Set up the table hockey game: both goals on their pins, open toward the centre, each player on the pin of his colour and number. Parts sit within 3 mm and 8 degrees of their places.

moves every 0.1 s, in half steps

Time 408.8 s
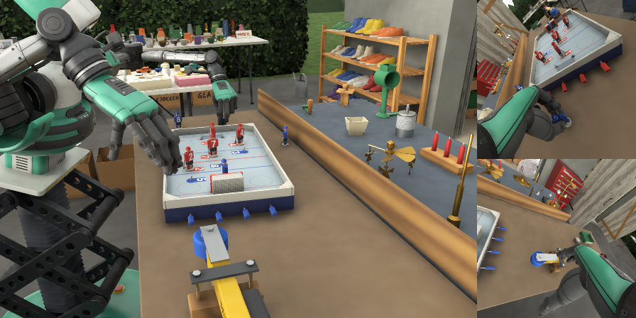C523 R458555396500600500594500465096t515488623i521606624m504606625r487607622l472604602e363546378 L479600590500600500464500593011t515471624i524444626m506444625r490459566l479461559e392548634

Lt501488498i499503499m500505499r500500499l500500499
L500500500t502481495i498505497m500508497r500500497l500500497
Lt502478493i498509496m499510495
Li498510496m499511495r500500497l501499497
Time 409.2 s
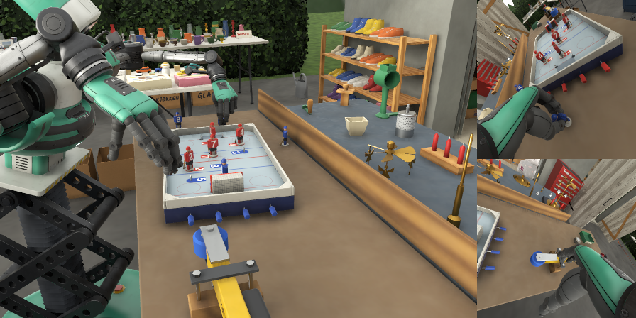C523 R458555396500600500594500465096t515488623i521606624m504606625r487607622l472604602e363546378 L479600590500600500464500593008t516467624i524444625m506445625r490459563l478461557e392548634

Lr500500497l501499498
Lm499511495l501499498
L500498500r500500497l500500498
L500488500
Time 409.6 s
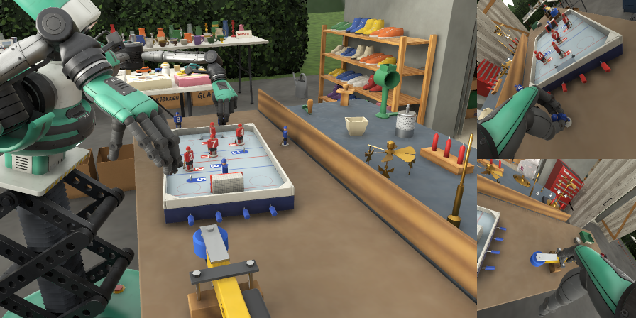C523 R458555396500600500594500465096t515488623i521606624m504606625r487607622l472604602e363546378 L479600590500600500464500593008t516468624i523444625m506446626r490459560l479460554e392548634

L500472498500498500500r500499497l500500498
L504452484500492500500
L509438465500484500500
L514430437500476500500m499511494r500499498l500499498
